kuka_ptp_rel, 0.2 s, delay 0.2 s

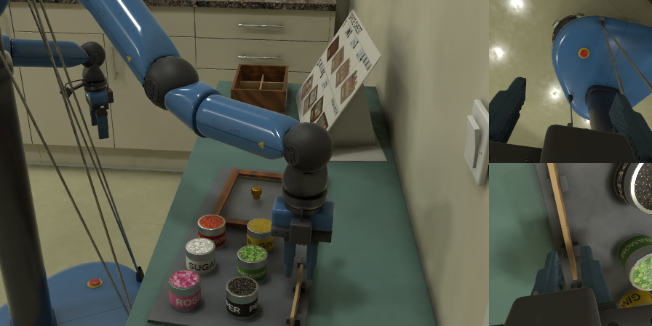R joints 69 46 47 0 -94 56, 300 -781 908, -1 0 -100, -83 56 1, 24. L joints 0 -44 124 0 -81 0, 165 216 773, 0 0 -100, 0 -100 0, 94. Torso joints 708. Base. Camera -123 -1515 1542, 36 81 -46, 92 -40 1

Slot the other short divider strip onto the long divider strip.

R: PTP_REL {A1 0.02, A2 0.16, A3 -1.89, A4 0.01, A5 1.71, A6 -0.01}
L: PTP_REL {A1 -0.16, A2 -0.01, A3 0.01, A4 -0.01, A5 0.00, A6 0.16}
